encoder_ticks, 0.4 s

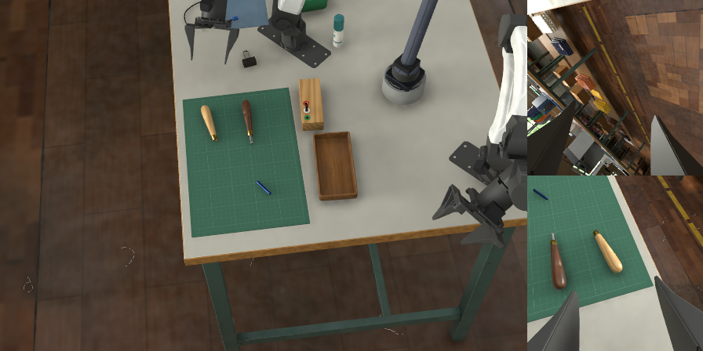R joints -51 -20 144 48 40 88, 300 -345 115, 65 41 -64, 64 -75 17, 75. L joints -35 -34 140 37 52 2, 297 337 120, 74 -23 -63, -17 85 -51, 75. Camera 1051 635 1536, -36 -40 -85, -68 73 -5
1468,1818,3687,2591,2506,3049,75,1650,1662,3640,2467,2642,2068,75

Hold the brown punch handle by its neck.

1583,1847,3626,2591,2566,2796,75,1650,1662,3640,2467,2642,2068,75
